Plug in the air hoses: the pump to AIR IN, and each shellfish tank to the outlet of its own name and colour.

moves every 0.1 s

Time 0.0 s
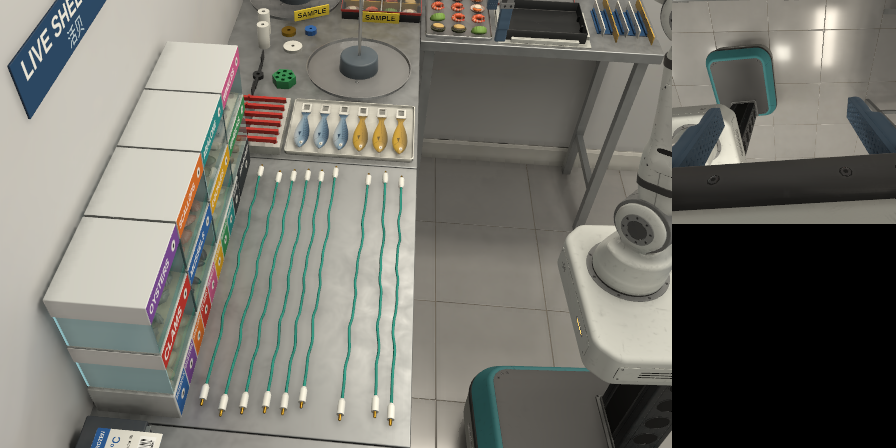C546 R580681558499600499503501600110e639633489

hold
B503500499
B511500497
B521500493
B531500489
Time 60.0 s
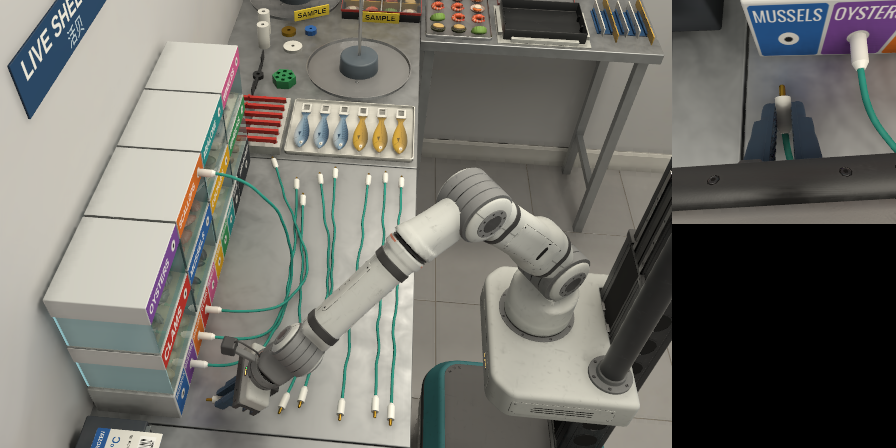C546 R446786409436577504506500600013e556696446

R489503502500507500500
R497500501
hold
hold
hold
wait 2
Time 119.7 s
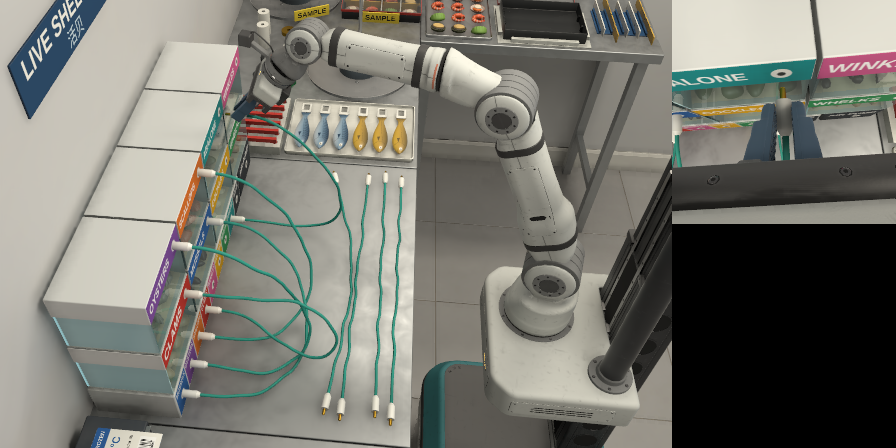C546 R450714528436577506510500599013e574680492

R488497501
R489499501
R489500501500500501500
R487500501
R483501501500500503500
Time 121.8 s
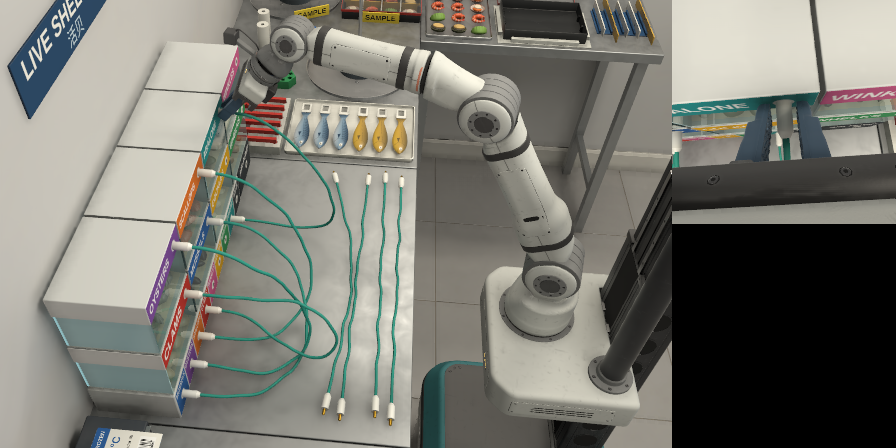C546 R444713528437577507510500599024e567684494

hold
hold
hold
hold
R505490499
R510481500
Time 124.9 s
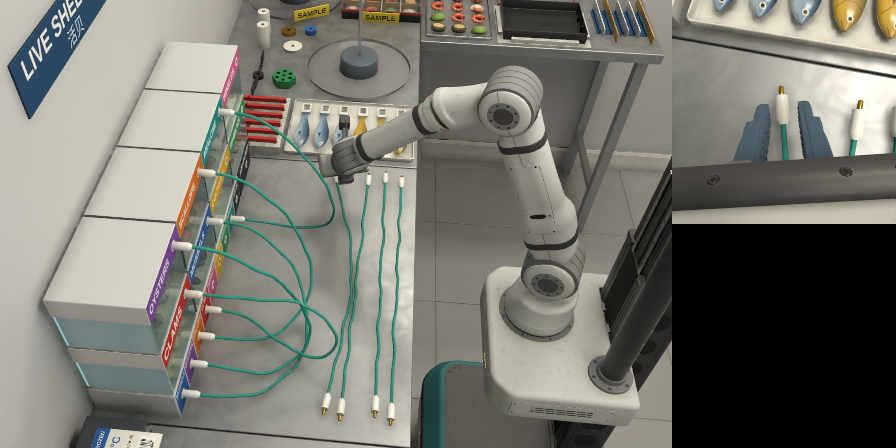C546 R502782561489577563598500518024e576680494

R497511507
R497516508500501500500
R498516506
R499515503
R500512501
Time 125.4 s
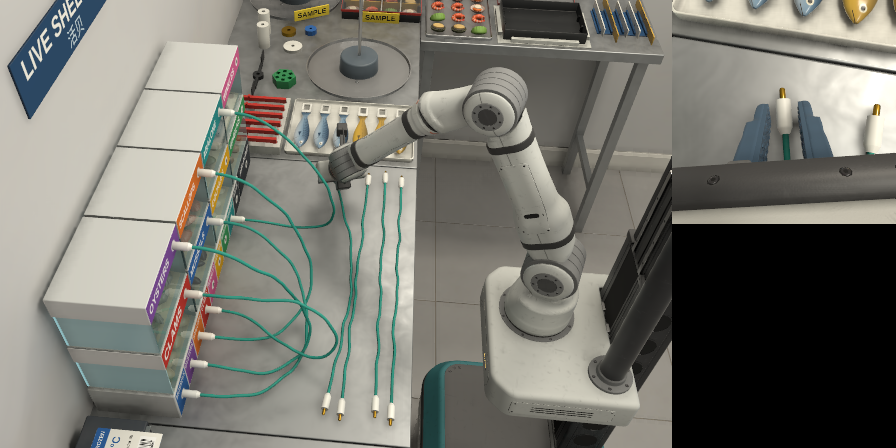C546 R501790564489577563599500517024e570683498

R500508500
R500504500
hold
hold
R500501500499500500476
hold
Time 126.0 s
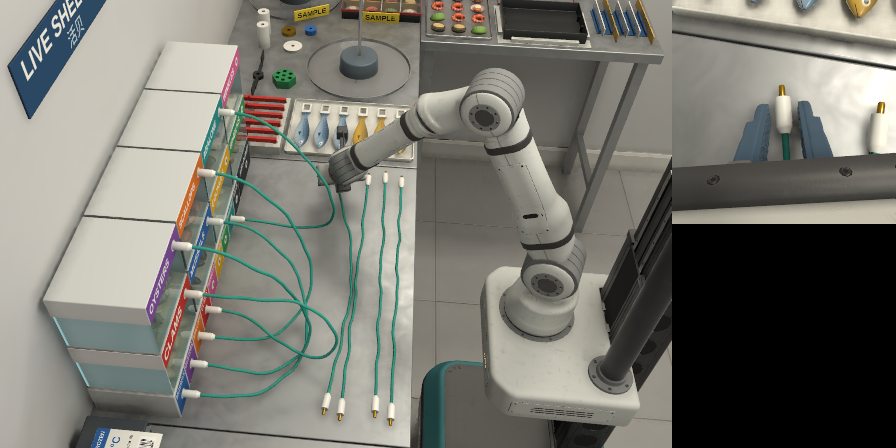C546 R501791564489577563599500517024e569684498

hold
hold
hold
hold
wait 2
R504490495500497500500
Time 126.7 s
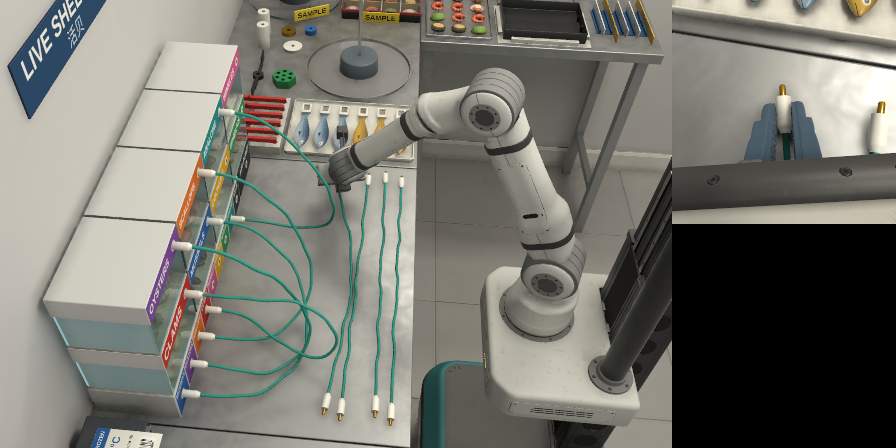C546 R501791564489577563599500517013e569684498

R508477489501494499500
R513465482501491499500
R514459476500488499500
R513456473500486499500
R511455471501485499500
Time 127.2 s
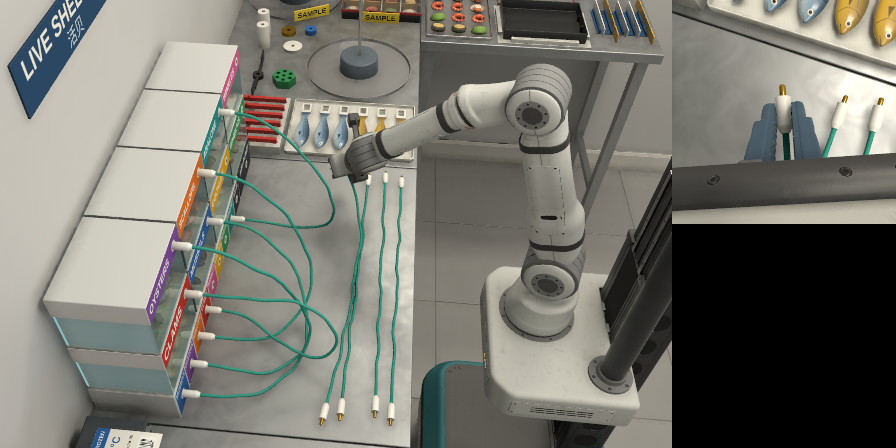C546 R507773554478576561594499535012e589675488

R507455472501484498500
R505455472501483498500
R502455471501483499500
R499454471501483499500
R494454471501482498500
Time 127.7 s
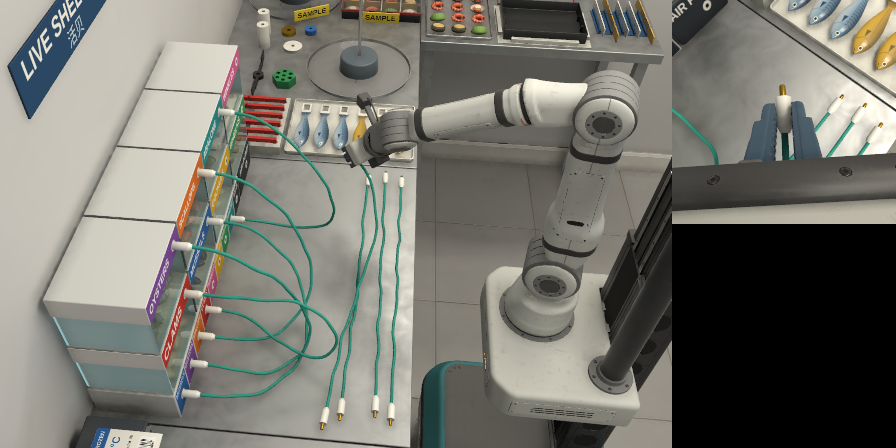C546 R509749538462576553578496562012e613671478

R491456472501482498500
R487457472501481498500
R484459473501481498500
R479462473501482499500
R474465474501482499500
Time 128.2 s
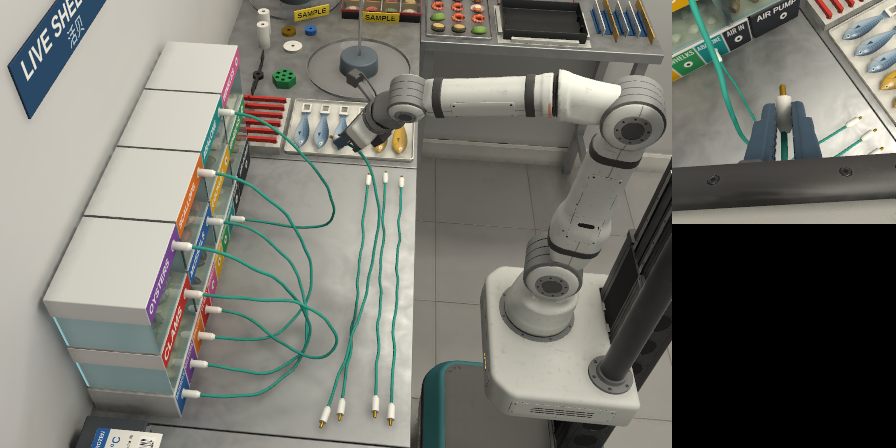C546 R502726523448576539552492585012e621672476

R469470475501481499500
R464477476502481499500
R458487477502482499500
R454499478501483499500
R454514482501485500500
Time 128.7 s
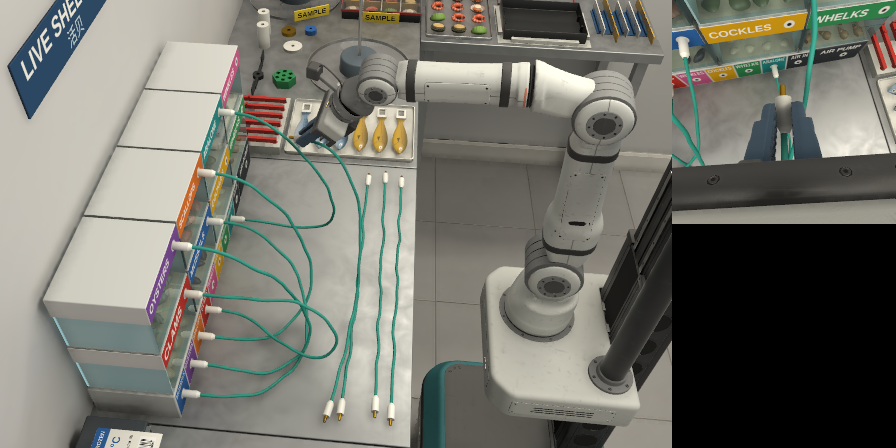C546 R481716510440577522521489597012e607672479

R458527486501488500500
R465537490500492500500
R471544493500494500500
R477548495500496501500
R482550496
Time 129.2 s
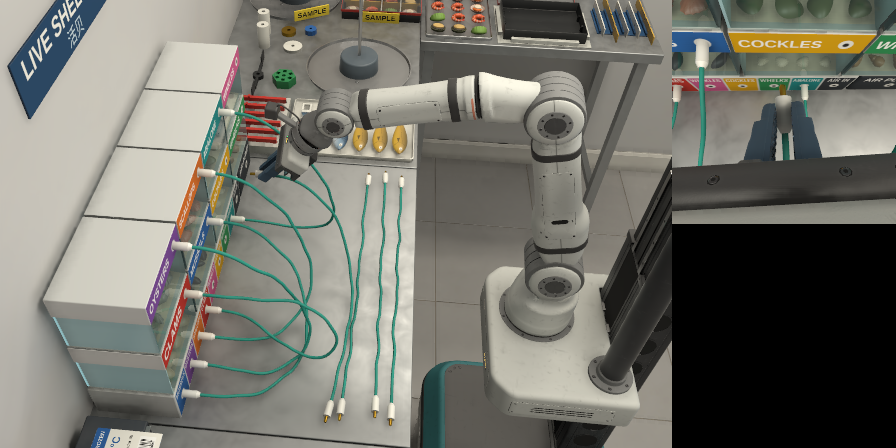C546 R463736505437577513506488599012e589674482

R486551498
R489552499499500500500
R492553500
R494553500500501500500
R495552500500502501500
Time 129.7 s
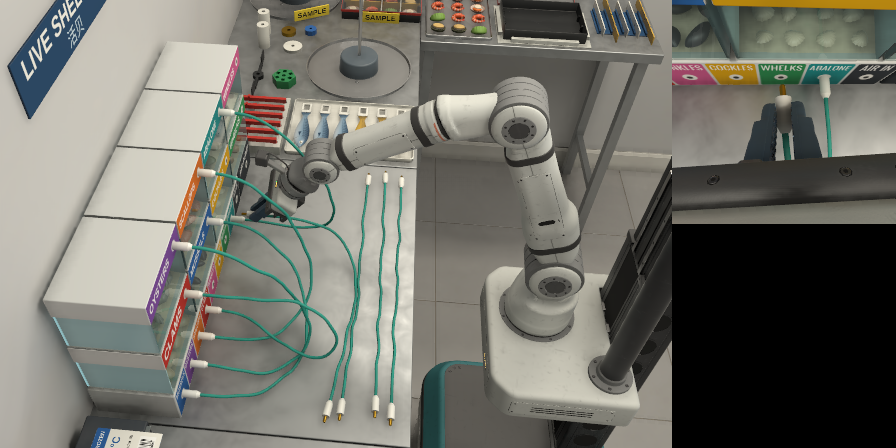C546 R457765504437577513507489599012e575679484

R496551500499502501500
R495546500
R494538500499501500500
R496521500
R499506500
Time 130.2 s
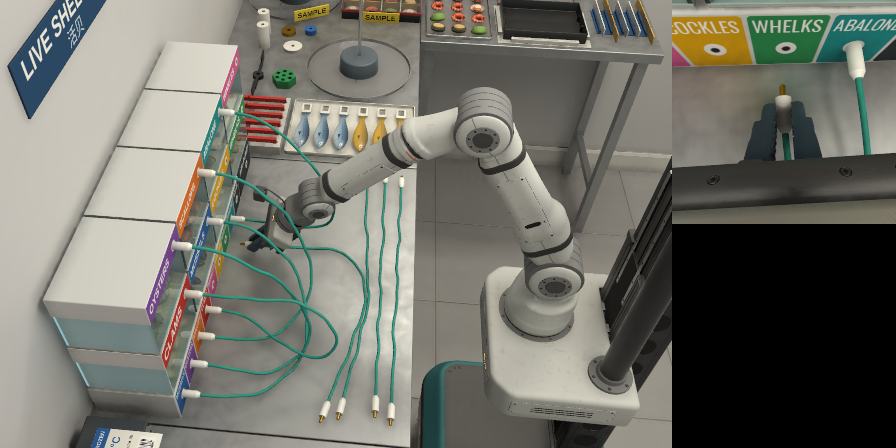C546 R454786504437576514509490599012e563685485

hold
hold
R491497503
R484494505
R484496504
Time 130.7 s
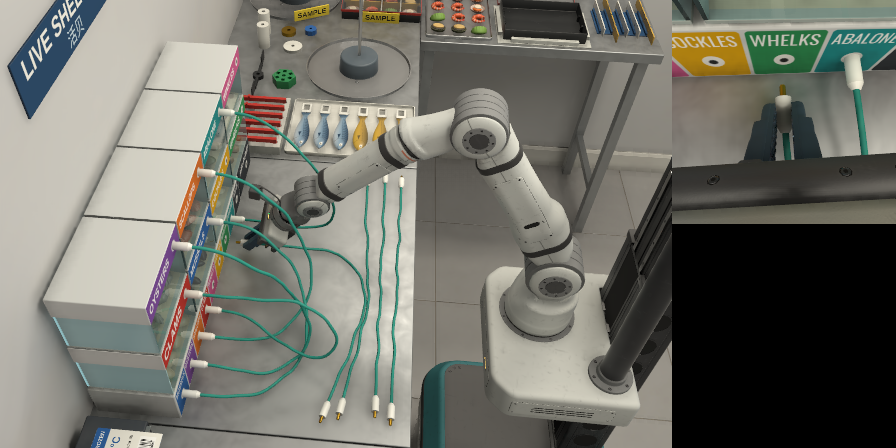C546 R450785505437576514509490599012e561686486

R487497503
R489498502
R489499501
R489500501501500501500
R488500501501500502500
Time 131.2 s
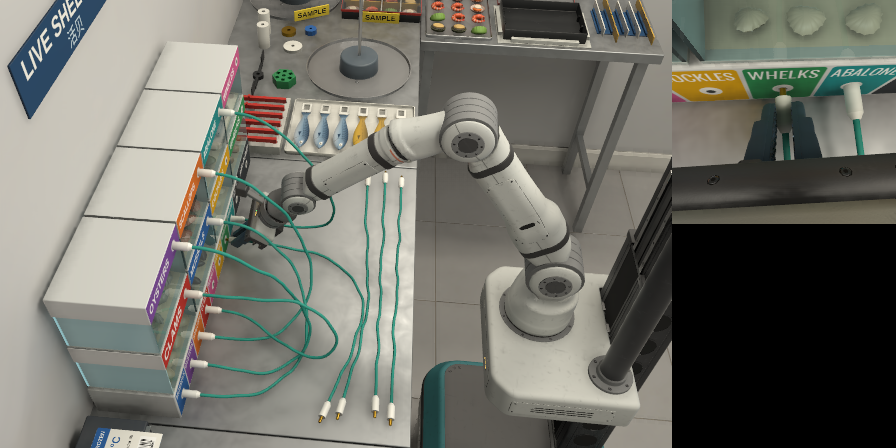C546 R444785506437576514509489599013e557689486

R485500501500500503500
R482500501500499504500
R481500502
R483500501
hold
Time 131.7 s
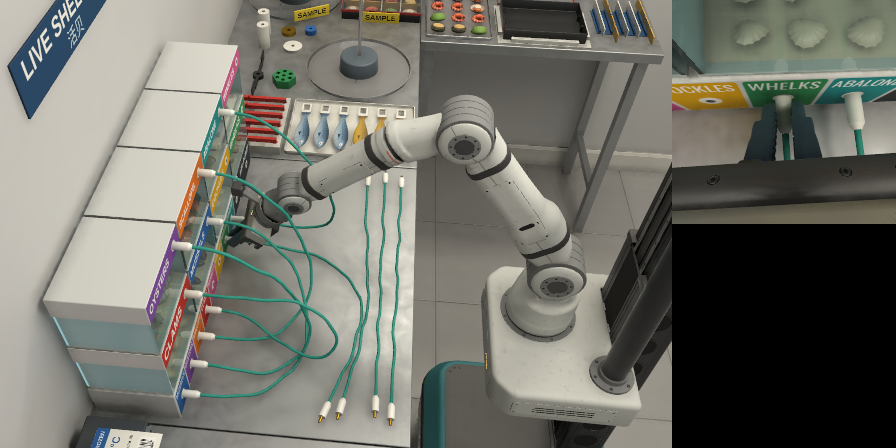C546 R443785506437576514509490599013e555690487

R484500501
R492500500500500503500
R500500500500500501500
R502500500
hold
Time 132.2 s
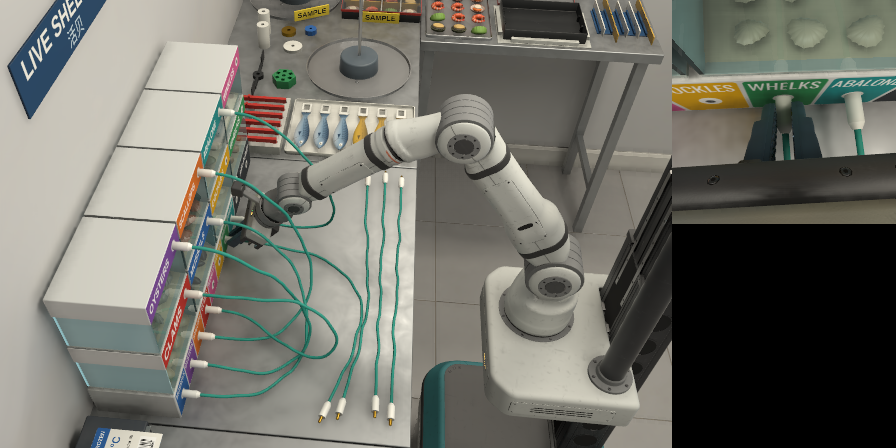C546 R443785506437576514510490599013e556689487

hold
R500500500
R498500500500500500511
hold
R499500500
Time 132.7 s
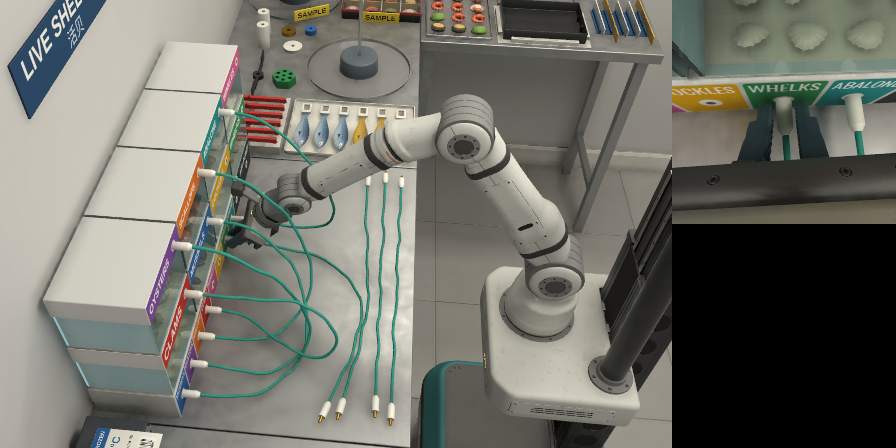C546 R442785507436576514510490599023e556690487

hold
hold
hold
hold
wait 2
R504490498
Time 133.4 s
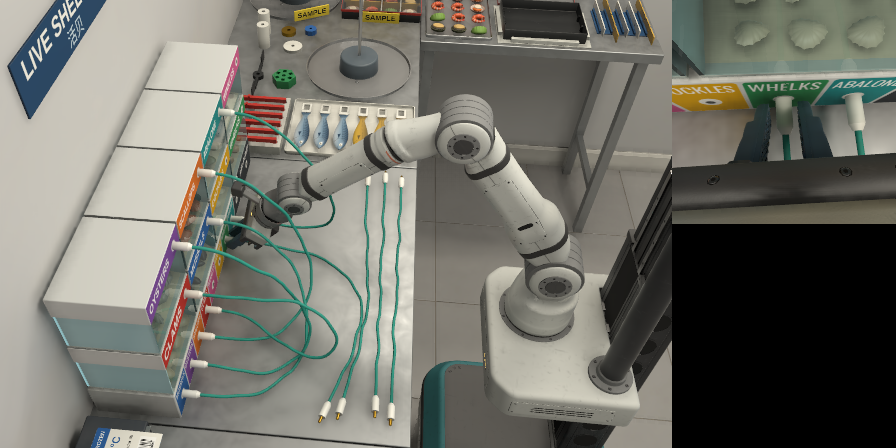C546 R442785506437576514510490599024e556690487

R509480497
R518471497500502500500
R525468498499504500500
R533465497498506500500
R538464496498508500500
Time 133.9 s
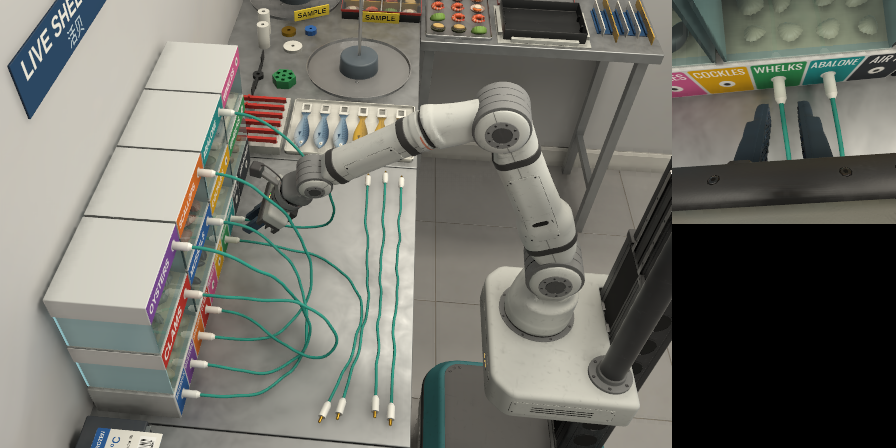C546 R455768505437576517516492598024e570681484

R542465494499509500500
R544467493499510500500
R546470491498511500500
R548474489498512500500
R550479487498513500500
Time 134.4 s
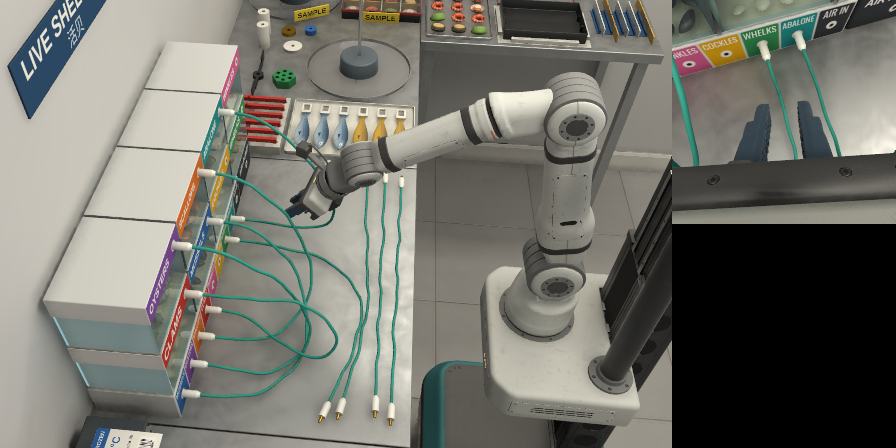C546 R480752500441576527536494593024e597673479

R551484486498515500500
R551493487498517500500
R549502489498518500500
R543511494498519500500
R536517500498520499500
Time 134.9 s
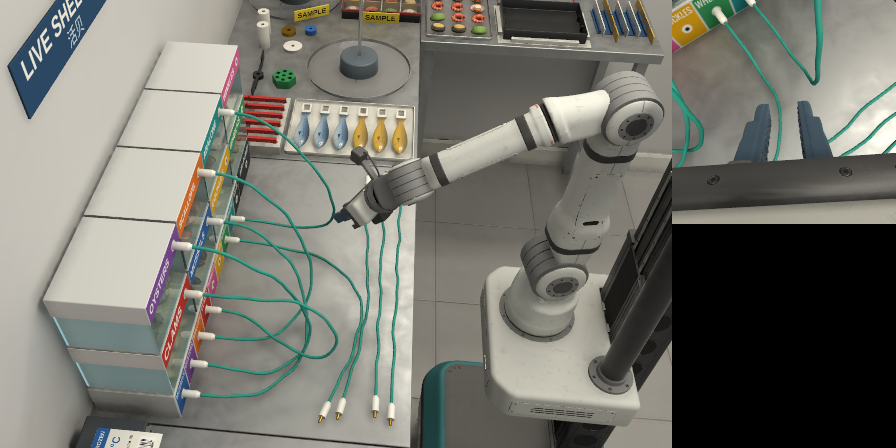C546 R506752495452577542564498577024e618672479

R529522507499520499500
R523524514499519500500
R518525522499519500500
R514525529500519500500
R511525535500519500500
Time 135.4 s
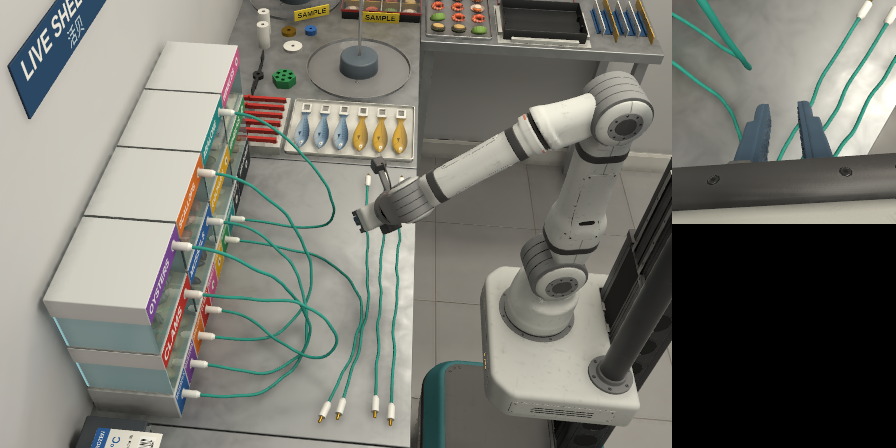C546 R516765506469577556587499549024e614671478

R509523540500519500500
R507520546500519500500
R506518550500519500500
R505516552501519500500
R503514554501518500500
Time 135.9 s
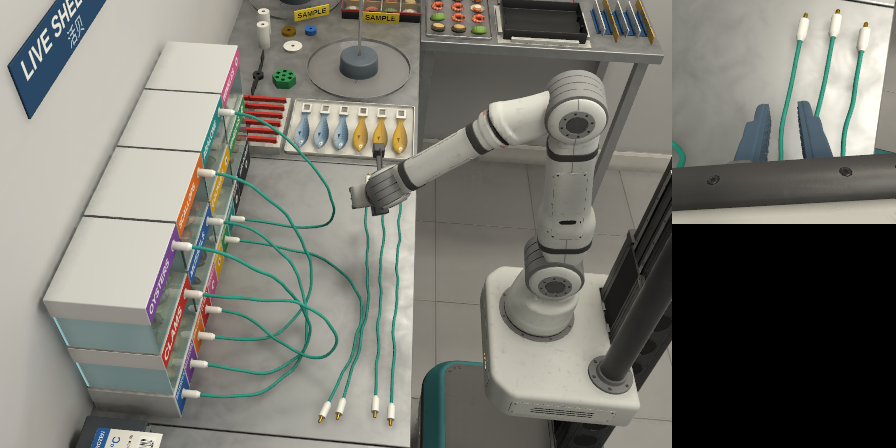C546 R520776532491577563599499516024e598672480

R502512555501516501500
R502510554501515501500
R502510548501512501500
R501511540501509500500
R500507523501505500500
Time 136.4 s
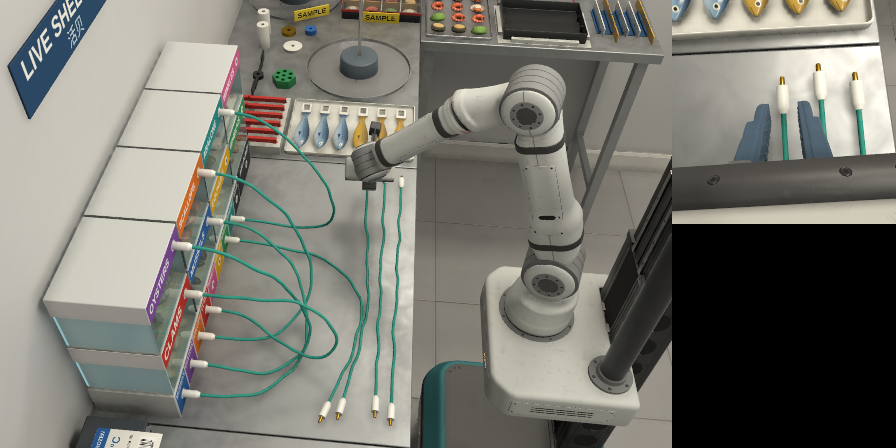C546 R521782557505577564600500492024e584676490

hold
hold
R500499500
hold
hold
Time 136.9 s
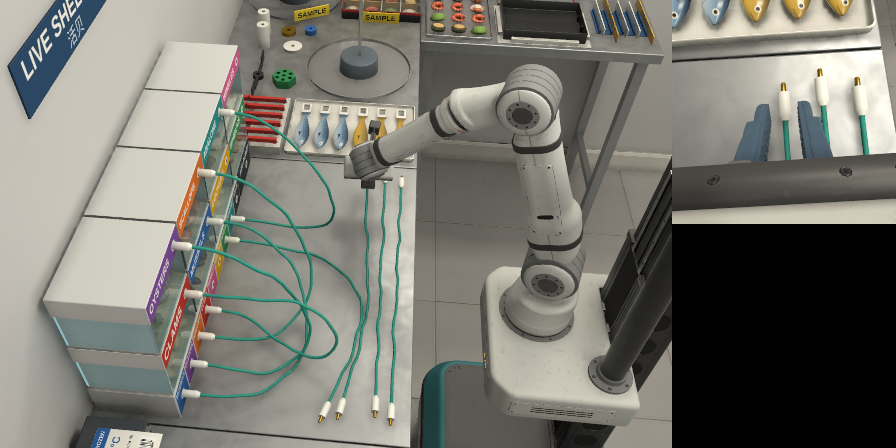C546 R521782557505576564600500492024e583677491

R500505505498501500500
R501511510496501500500
R501516511496501500500
R501516508497501501500
R500515504
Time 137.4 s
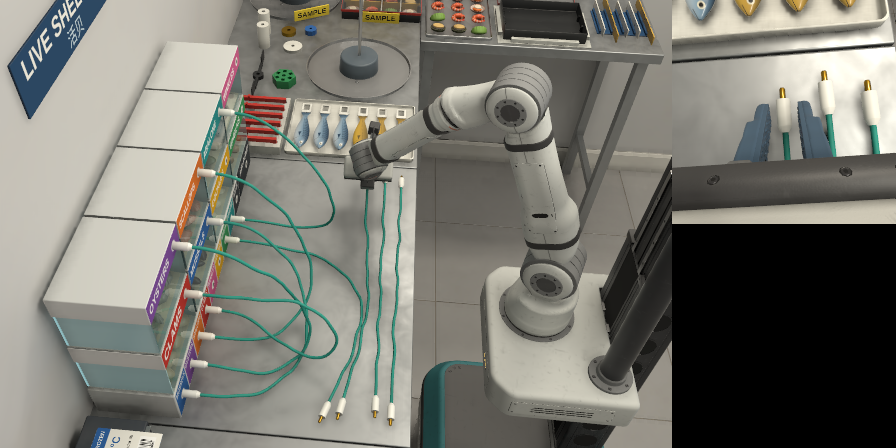C546 R521788561506580560600500490024e579679495

R500513502
R500509500
hold
hold
R500500500500500500476
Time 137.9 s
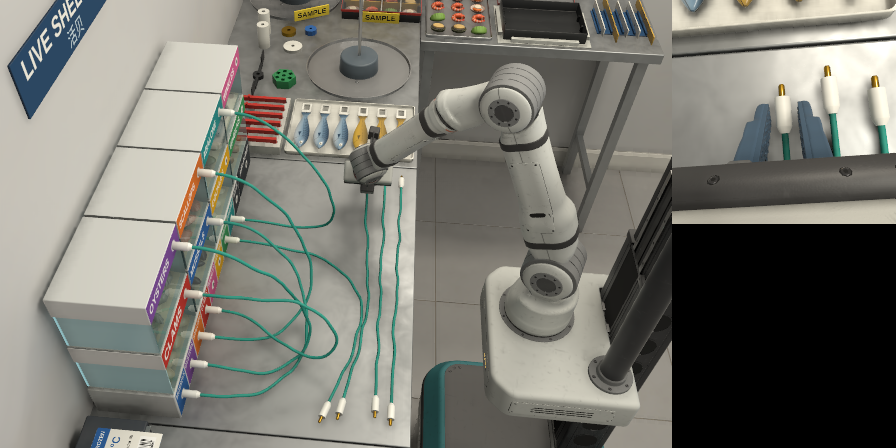C546 R521791562506580560600500490024e577680496

hold
hold
hold
hold
hold
R497492500500496500500
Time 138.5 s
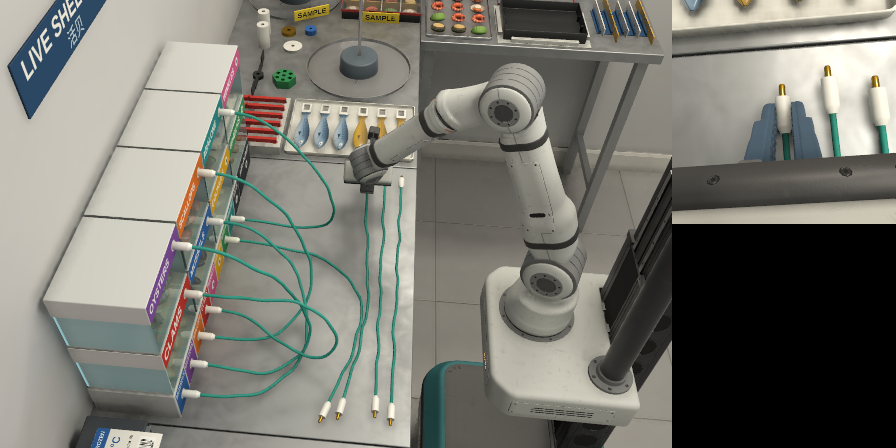C546 R521791562505580560600500491012e577680496

R494483500500491500500
R490479499500487501500
R487481498500484501500
R484484496500482501500
R483486494499481501500
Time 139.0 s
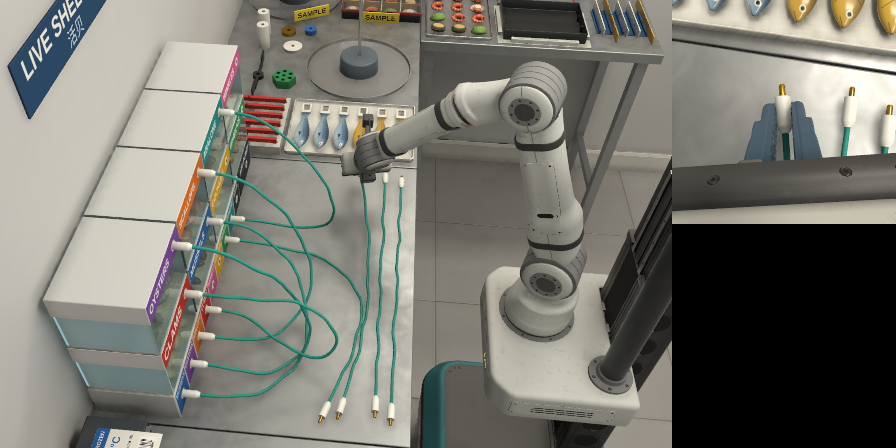C546 R514782560488580559598501519012e584677493

R481487492499481501500
R479488491500481502500
R478490489500481502500
R477491487500481502500
R475492486500482502500
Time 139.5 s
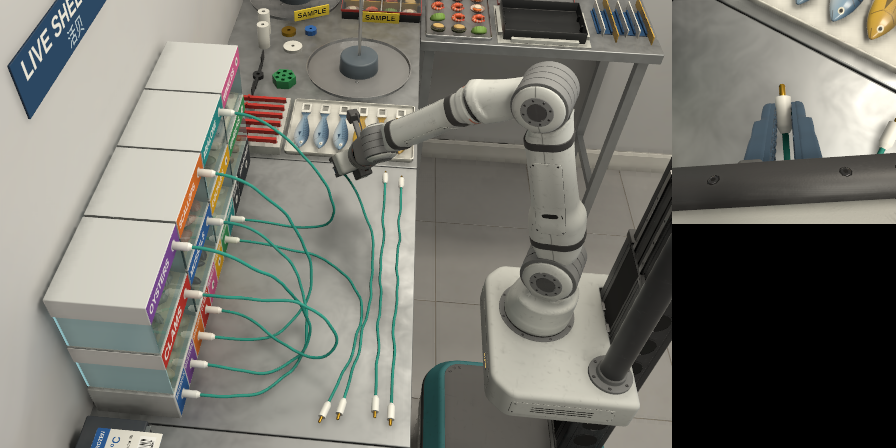C546 R503776555466579550585504552012e589675491

R473495484499482501500
R471498483499481501500
R471501483500481502500
R471502484500482502500
R471505484499482502500
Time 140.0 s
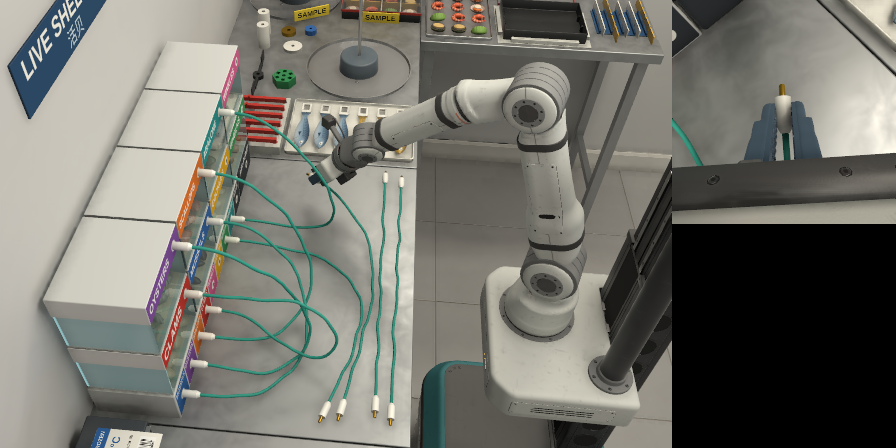C546 R487776546449579535563507577012e585676492

R473507485499483501500
R475507488500484501500
R476508489500485501500
R476509490500485501500
R475510489499484501500
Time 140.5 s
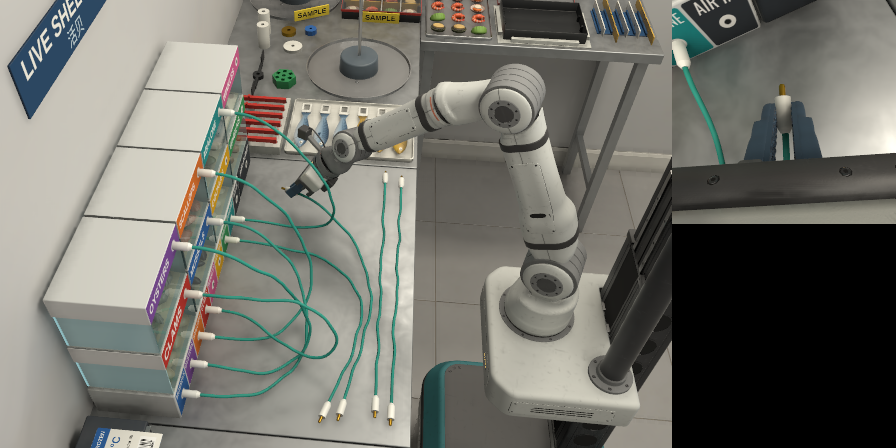C546 R473780540440578518538508592012e577680496

R472511490499482502500
R469511492499482502500
R468511494499484501500
R471510496500487501500
R482506498500492501500
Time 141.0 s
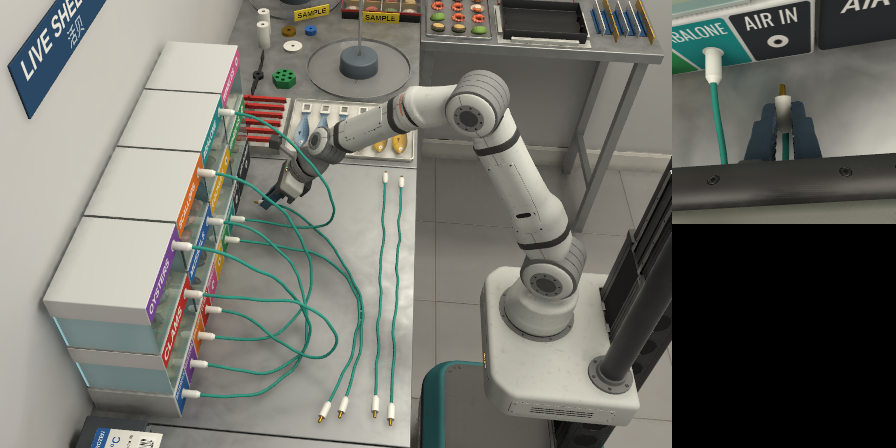C546 R457786536436576499511510599012e564688503

hold
R500499500
hold
hold
hold
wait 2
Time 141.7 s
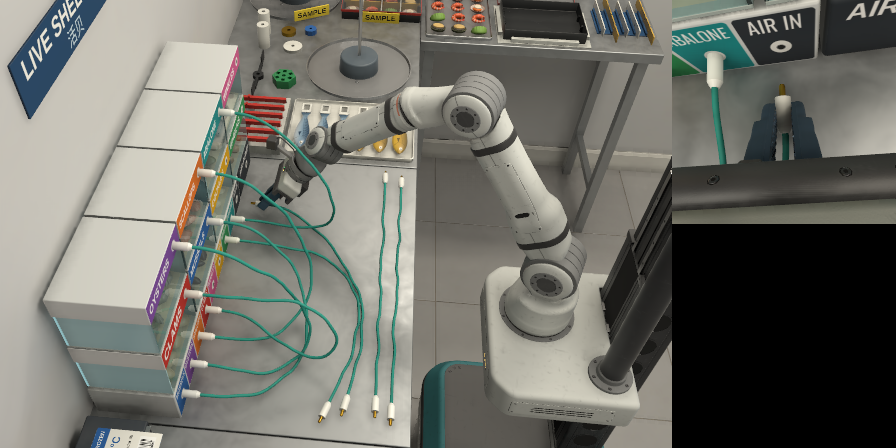C546 R457786536435576498510510599012e562689503

R492497501500500498500
R485494503499500497500
R483495504500500497500
R486497503500500498500
R488498501
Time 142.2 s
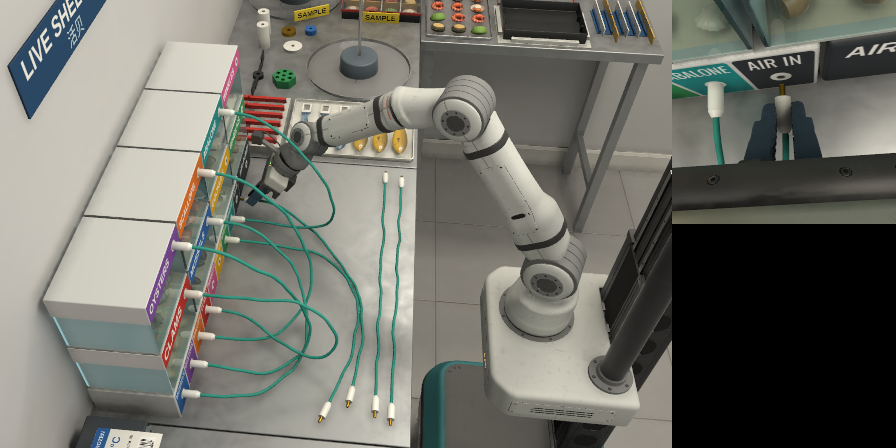C546 R450784538439579498510510599012e558692504

R490500501
R489500501500500501500
R488500501500500502500
R484500501501501503500
R481500502501501504500
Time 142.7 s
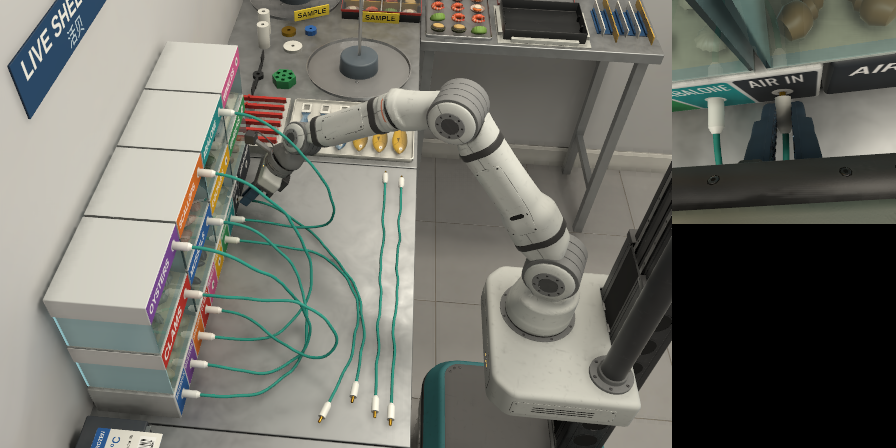C546 R447785538439579498511510599012e555694505

R480500502
R480500502
R483500502
R485500502
R493499501501500502500
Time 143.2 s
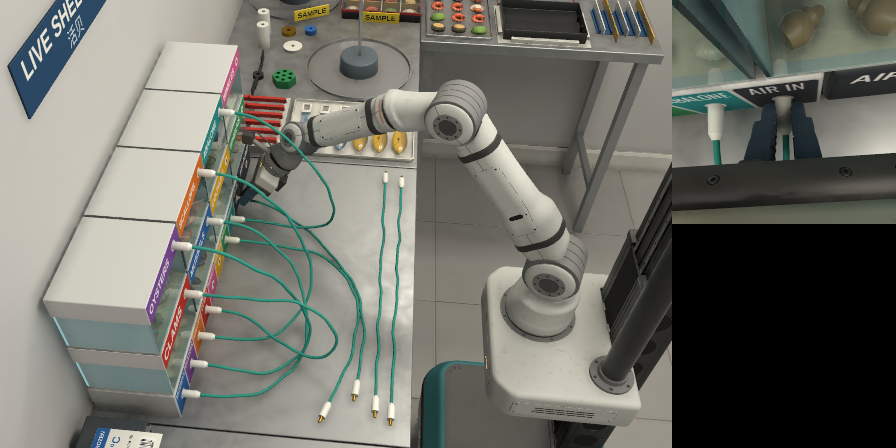C546 R445785538439579498510511599012e554695505

R501499500500500501500
R503499500500500501500
hold
R503499500
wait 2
R500499500
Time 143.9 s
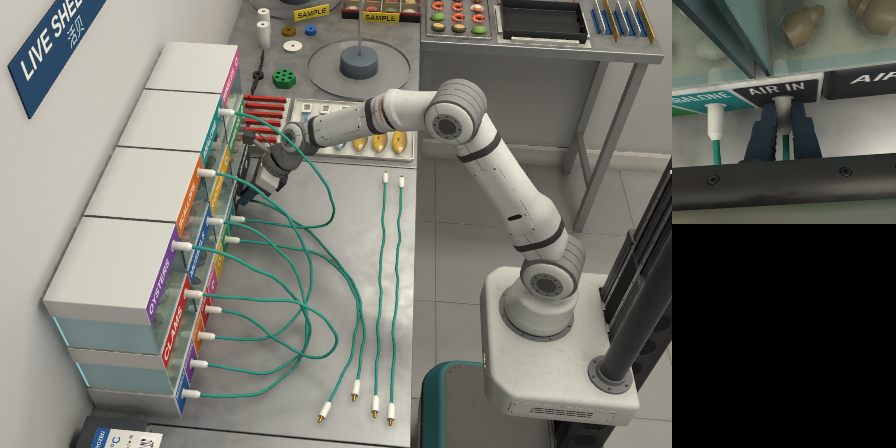C546 R445785538438578498510511599012e555694505

R498500500500500499512
hold
R499500500
hold
hold
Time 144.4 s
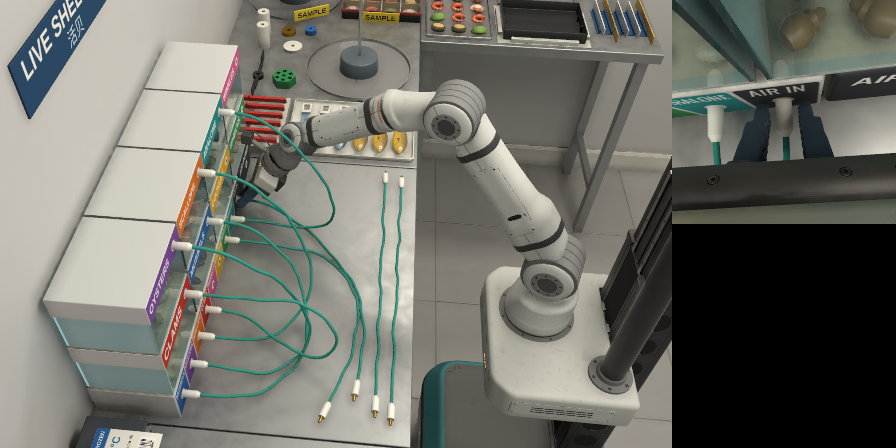C546 R445785538439579498510510599024e555695505

hold
hold
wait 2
R504490500
R510481501
R522479503500498500500
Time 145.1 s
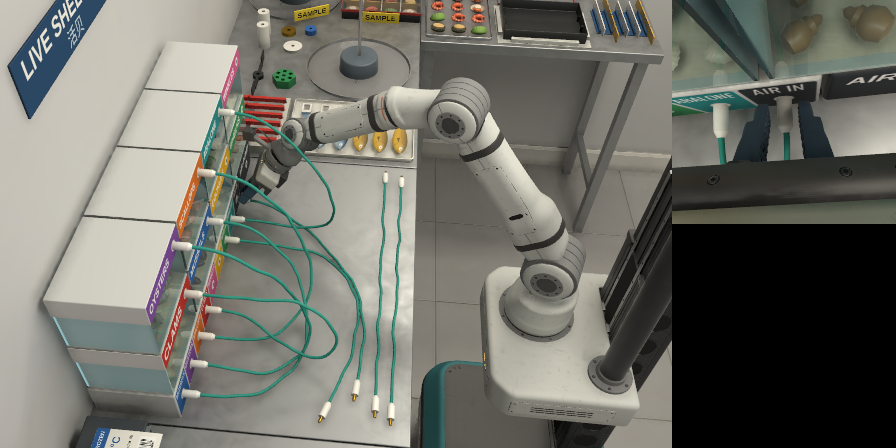C546 R447781538439579498510510599024e557692504

R533483504500496500500
R544490503500493501500
R553497502500491501500
R556503501501489500500
R556505498501488500500
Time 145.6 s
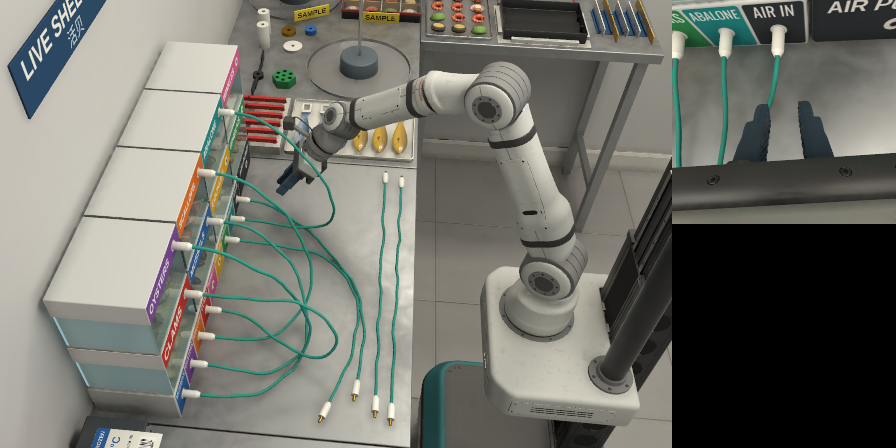C546 R471777539438578490496510599024e574683503

R556506494500488500500
R556507491500488500500
R554507486501486500500
R553507480501485501500
R549506472501484501500
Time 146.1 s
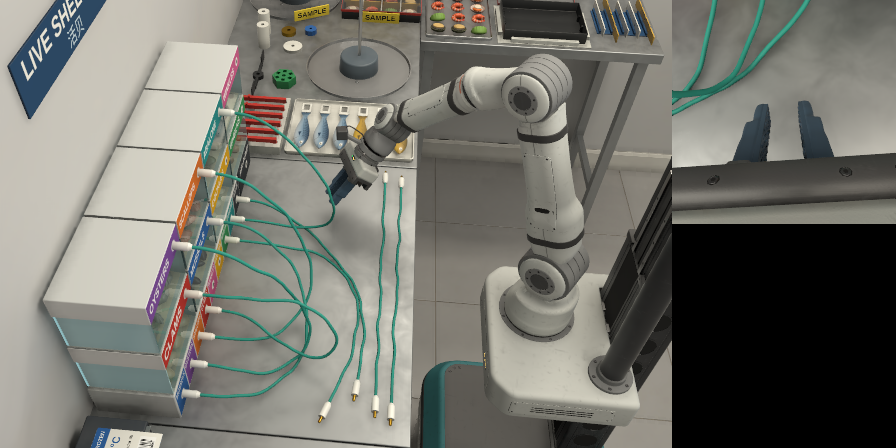C546 R500780533440577477473507596024e589677499

R544504464501484500500
R537502456501483500500
R530500450501483501500
R521499446501484501500
R514498444501485500500
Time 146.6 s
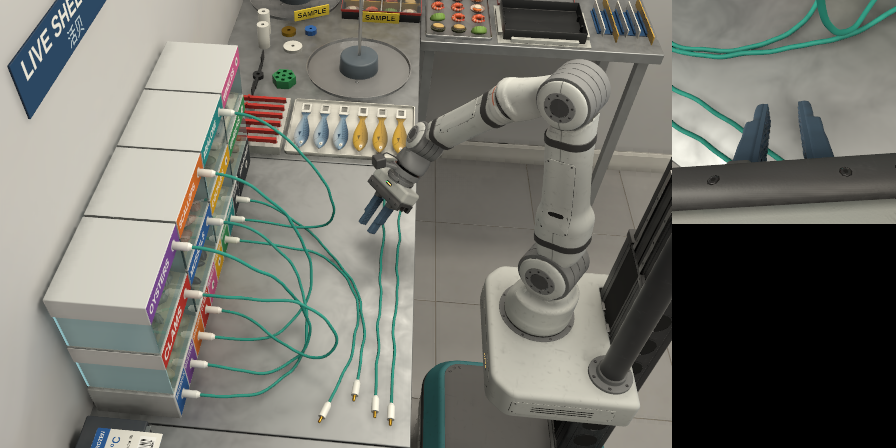C546 R518781509447576463446504584024e601673488

R509497443500486500500
R505496442500487500500
R501496442500488501500
R498496442500488501500
R496497443500488501500
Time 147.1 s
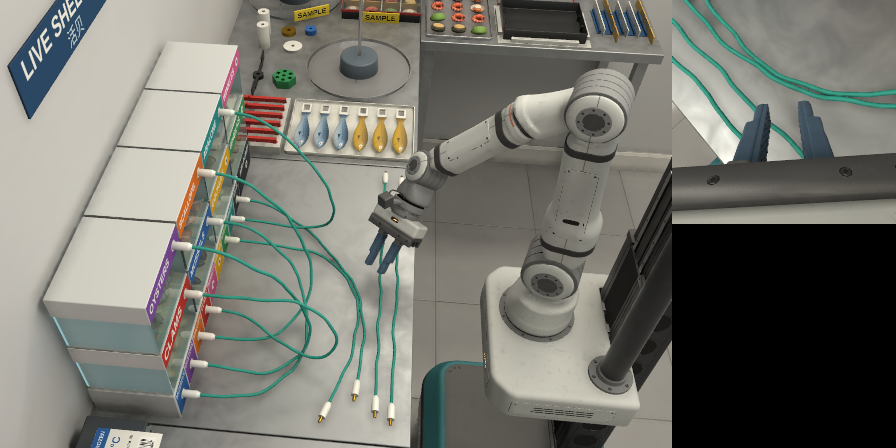C546 R521779478457576452428502569024e609672480

R494497443500489500500
R493497443500489500500
R492497443500490501500
R491498443500490501500
R490499443500490501500
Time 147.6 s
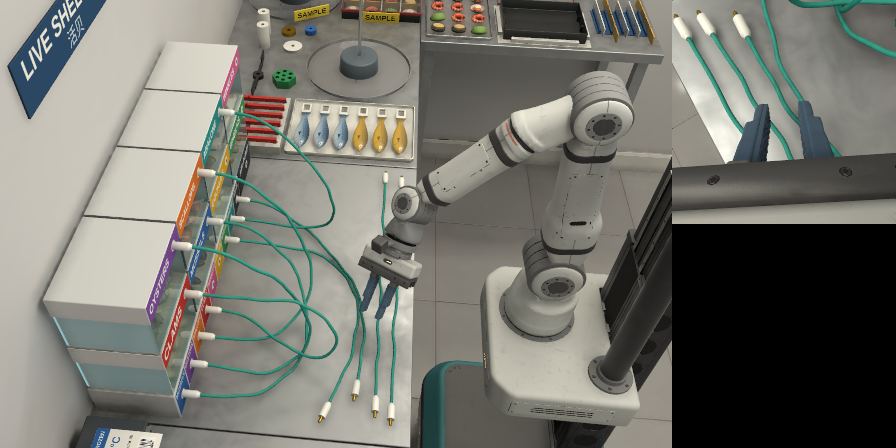C546 R517778448466577446416501554024e606672478

R489501443500490501500
R489503444500491500500
R489506450500493500500
R491509460499494500500
R495507477
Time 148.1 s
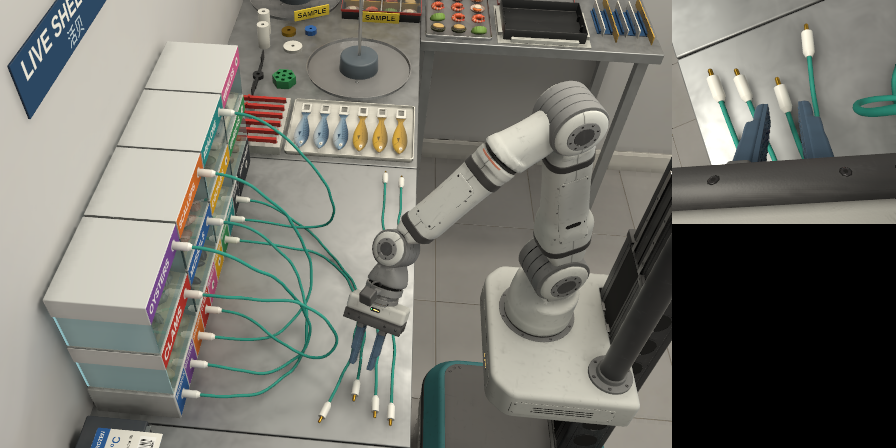C546 R512780422474577441408500540024e594673473

R497502491
R499499499500500501500
hold
hold
R498506496
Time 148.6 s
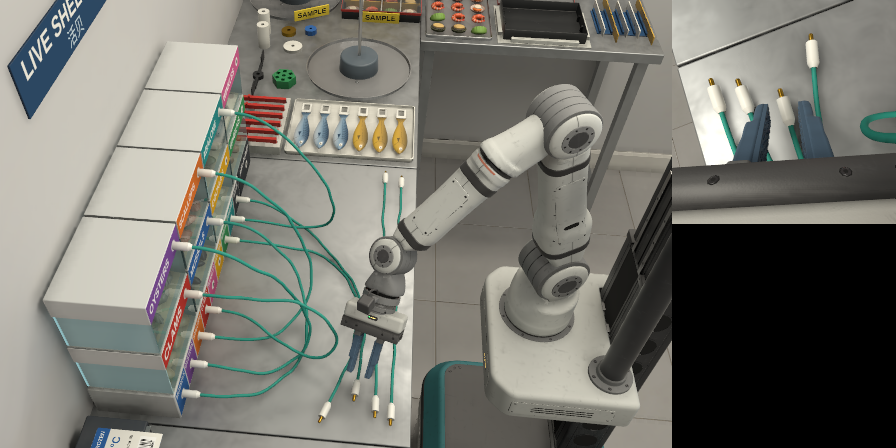C546 R511781420474577441408500540024e592674472

R496513493
R496517492
R497516495
R499514497
R500513499
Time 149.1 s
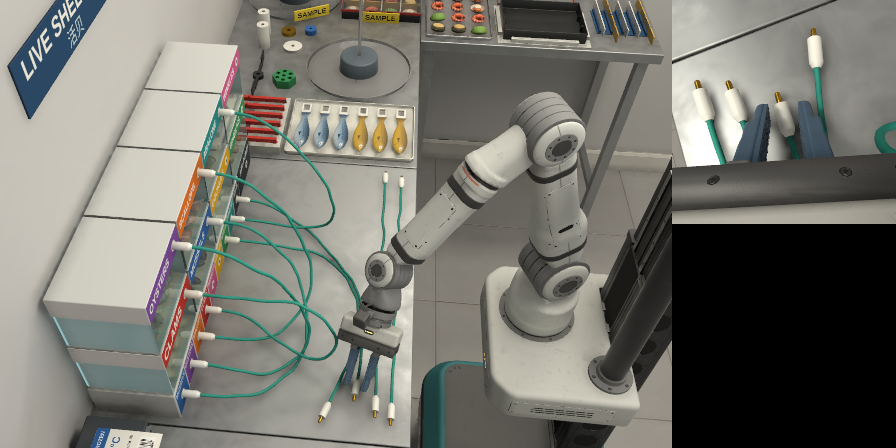C546 R510789416474577441408500540024e585676469

R500508500
R500504500
hold
hold
hold
R500500500500500500476
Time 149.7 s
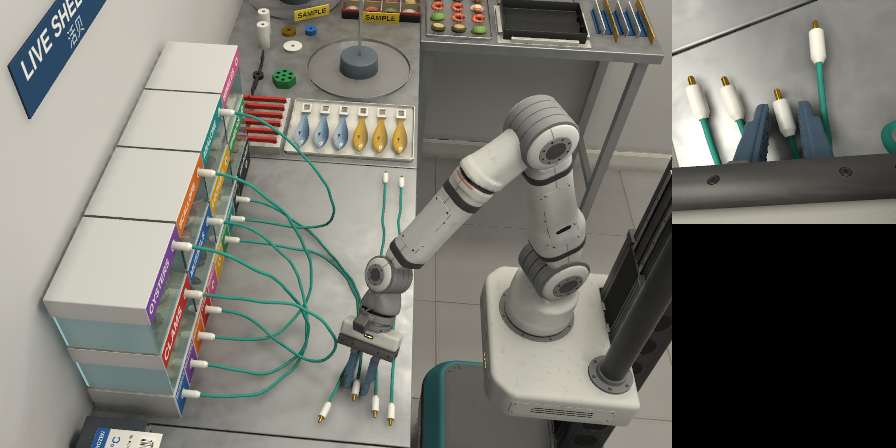C546 R510791416474577441408500540024e583676469

hold
hold
hold
hold
hold
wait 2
